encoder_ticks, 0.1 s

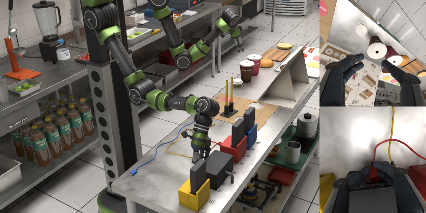R joints 5 28 72 -36 -95 -102, 626 -321 49, -2 7 -100, -3 100 7, 8, tips 0 -14 144, 12 8 146, -12 15 146. L joints 35 11 125 -45 -107 -114, 399 546 223, 22 22 -95, -52 85 8, 40, tips 0 29 145, 12 -28 146, -12 -28 147. Torso joints 705. Base. Camera 1247 -1389 965, -53 71 -47, 82 57 -7
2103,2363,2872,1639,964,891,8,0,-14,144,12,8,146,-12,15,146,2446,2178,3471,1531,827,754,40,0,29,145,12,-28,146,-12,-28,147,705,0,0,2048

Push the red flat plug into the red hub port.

2101,2383,2840,1639,979,905,0,0,10,131,12,-12,136,-12,-7,137,2443,2180,3467,1528,827,756,40,0,29,145,12,-27,146,-12,-28,147,705,0,0,2048
